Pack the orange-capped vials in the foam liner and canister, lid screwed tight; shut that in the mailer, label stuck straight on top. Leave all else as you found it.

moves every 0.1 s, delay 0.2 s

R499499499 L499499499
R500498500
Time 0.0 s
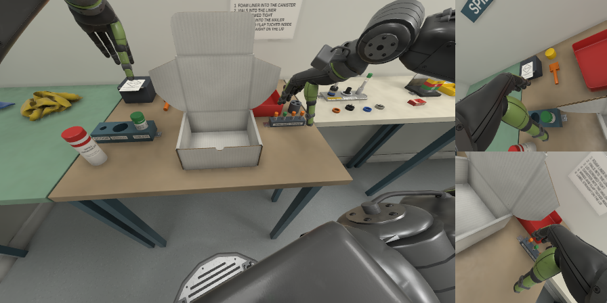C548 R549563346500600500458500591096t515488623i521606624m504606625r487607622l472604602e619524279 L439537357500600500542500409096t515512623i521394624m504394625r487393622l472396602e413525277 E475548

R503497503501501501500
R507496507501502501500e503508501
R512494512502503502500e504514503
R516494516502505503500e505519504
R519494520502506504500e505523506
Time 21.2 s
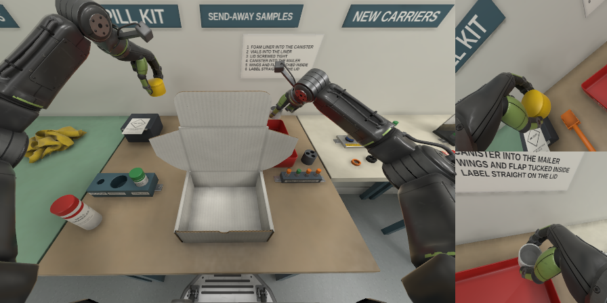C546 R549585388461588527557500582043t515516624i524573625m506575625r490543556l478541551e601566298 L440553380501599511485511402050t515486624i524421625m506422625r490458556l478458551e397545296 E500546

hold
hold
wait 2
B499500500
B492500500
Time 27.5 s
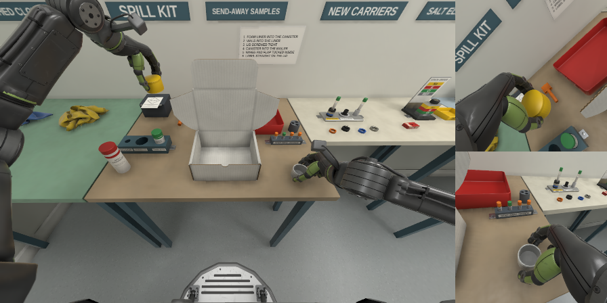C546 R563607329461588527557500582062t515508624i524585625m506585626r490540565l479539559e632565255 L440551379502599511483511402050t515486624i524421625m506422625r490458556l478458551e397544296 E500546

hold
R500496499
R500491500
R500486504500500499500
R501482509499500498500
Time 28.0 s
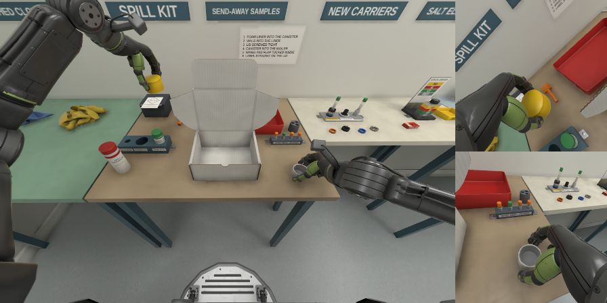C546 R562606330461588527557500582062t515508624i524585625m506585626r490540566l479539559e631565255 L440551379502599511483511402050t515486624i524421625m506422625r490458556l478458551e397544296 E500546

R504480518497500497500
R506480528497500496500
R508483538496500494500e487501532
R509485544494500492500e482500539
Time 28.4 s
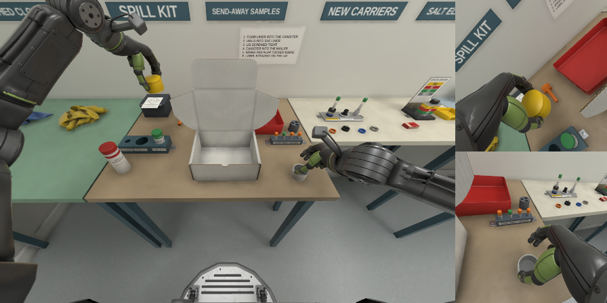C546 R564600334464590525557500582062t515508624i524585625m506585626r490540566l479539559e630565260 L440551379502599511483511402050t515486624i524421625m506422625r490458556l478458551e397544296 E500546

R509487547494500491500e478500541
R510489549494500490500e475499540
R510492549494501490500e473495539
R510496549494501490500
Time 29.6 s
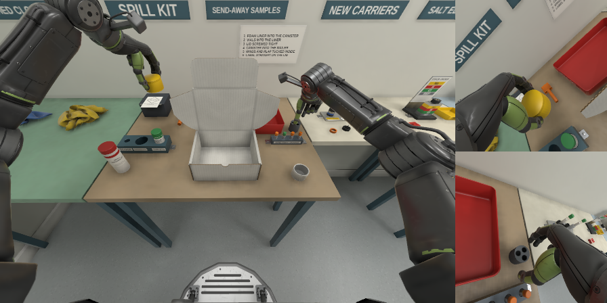C546 R576594391498600500558501582062t515508624i524585625m506585626r490540566l479539559e596560302 L440550378502599511483511402050t515486624i524421625m506422625r490458556l478458551e397543295 E500546

hold
hold
hold
R500501499t500505500i500496500m500496500
R500503500i500497500m500498499r500500499
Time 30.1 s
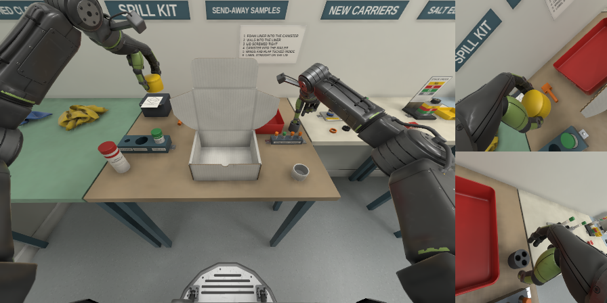C546 R577595393500600500558500582062t515508624i524585625m506585626r490540566l479539559e594560303 L440550378502599511483511402050t515486624i524421625m506422625r490458556l478458551e397543295 E500546

R500506500i500497500m500497500r500499500
R500509500t500504500i500498500m500498500r500500499
R500512500t500499500i500499500m501500500r500500501
R500514500t500499500m500499500 Li500509499m499509498r500499499
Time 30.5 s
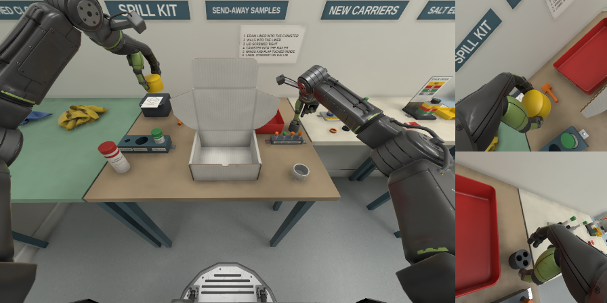C546 R577596393500600500558500582056t515512624i524582625m506583625r490540566l479539559e594560303 L440550378502599511483511402050t515486624i524421625m506422625r490458556l478458551e397543295 E500546

R500511499t500499500
R500506499
R500502499r500500499
hold
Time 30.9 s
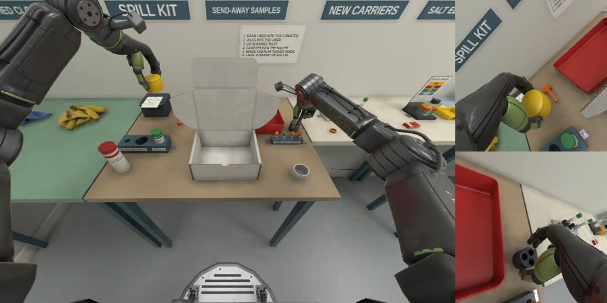C546 R577602394500600500558500582054t515512624i524581625m506581625r490540567l479539559e594563303 L440550378502599511483511402050t515486624i524421625m506422625r490457556l478458551e397543295 E500546

hold
Rt500505500i500495500m500495500
hold
Rt500505500i500495500m500495500
Rt500504500i500495500m500495500
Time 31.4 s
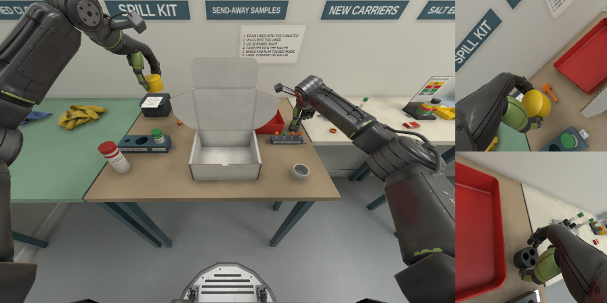C546 R577603394500600500558500582051t515513624i524580625m506579625r490540566l479539559e594564303 L440550378502599511483511402050t515486624i524421625m505422625r490457556l478458551e397543295 E500546

Rt500504500i500495500m500496500
Rt500504500
Rt500502500i499500500m500499500
Rt500507499i499498500m500497499r500500498l500500499
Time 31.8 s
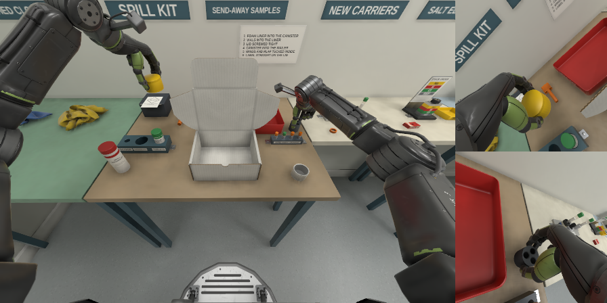C546 R577603394500600500558500582041t515518624i524574625m506574625r490540566l479539559e594564303 L440550378502599511483511402050t515486624i524421625m505422625r490457556l478458551e397543295 E500546

Rt501511498i499496499m500495498r500500497l501500497
Ri500495499r500500497
Rt501511498i500493499m500493499r500500497l501501497
Rt500511498i500494499r500500497
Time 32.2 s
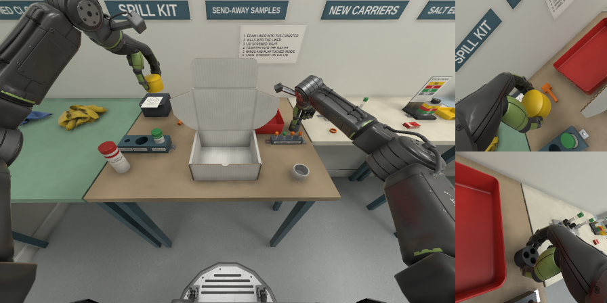C546 R577603394500600500558500582037t515521624i523572625m506572625r490540564l479539557e594564303 L440550378502599511483511402050t515486624i524421625m505422625r490457556l478458551e397543295 E500546

Rm500494499r500500497l500500498
Rr500500497l500500498
hold
Rt500508499r500501498l500501498
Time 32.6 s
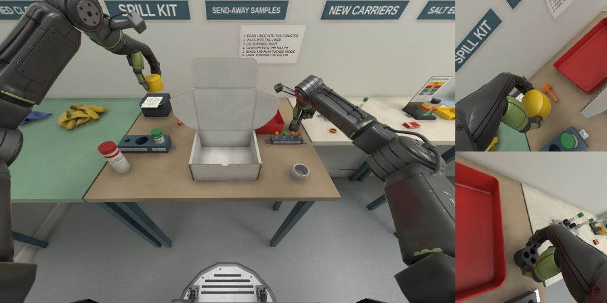C546 R577603394500600500558500582034t515522624i524571625m506571625r490540560l479540555e594564303 L440550378502599511483511402050t515486624i524421625m505422625r490457556l478458551e397543295 E500546

R500495499i500497500m500496499r500501498l500501498
R500491498t500506499e500493501
R499485495t500504499i500498500m500498499r499501499l500501499
R498479491t500503500i500499500r499502500
R497474483t500502500m500499500r499501501l500499501
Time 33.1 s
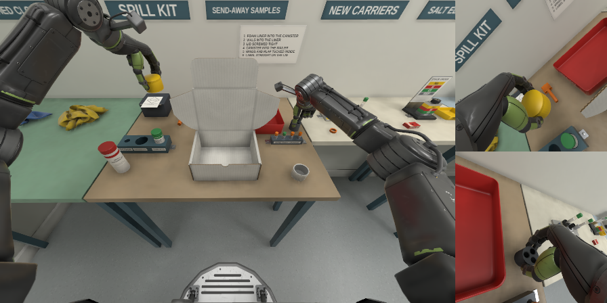C546 R577602393500600500558500582033t515522624i524570625m506570625r491541557l479541552e594562303 L440550378502599511483511402050t515486624i524421625m505422625r490457556l478458551e397543295 E500546

R496470475t500501500i500500499r500500503l501499503
R493473467r500499503l501499503
R491479460t501500500m500499500r500499503l501499503
R490486455t501501500i500500501r500499502e521498484
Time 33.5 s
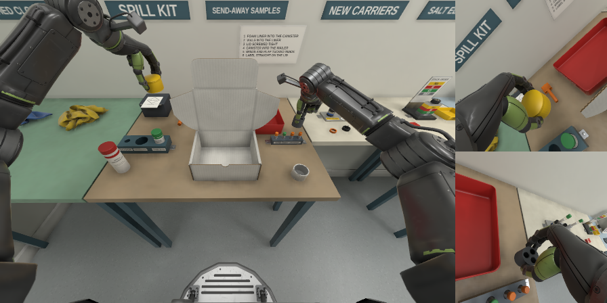C546 R576591387500600501558499582034t515522624i524570625m506571625r490542558l478541553e599559300 L440550378502599511483511402050t515486624i524421625m505422625r490457556l478458551e397544295 E500546

R490492452t500504499i500499500m500498499r500500501e520498484
R489498451t500506499i499498500r500501499l500500499e517501485
R489502450i499497499m500497499l500501499e517504484
R489505450m500496499r500500498l500501499e515502485
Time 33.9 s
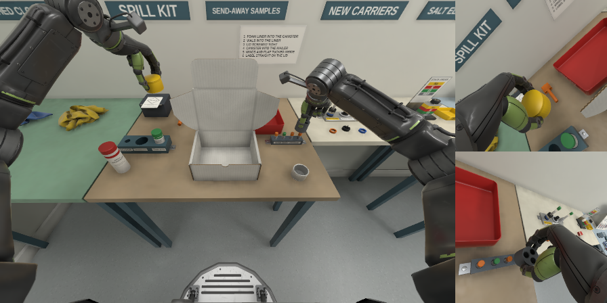C546 R571585368501600501558499582035t516521624i524571625m506571625r490541561l479540556e608558294 L440550378502599511483511402050t515486624i524421625m505422625r490457556l478458551e397544295 E500546

R488506451t500506499i500496500r500500498l500501499e514495486
R488506454t500507499m500496499l500500498e513485487
R490506457r500501498l500500498e511482489
R492507465t500505499i500498499m500497499e507489492
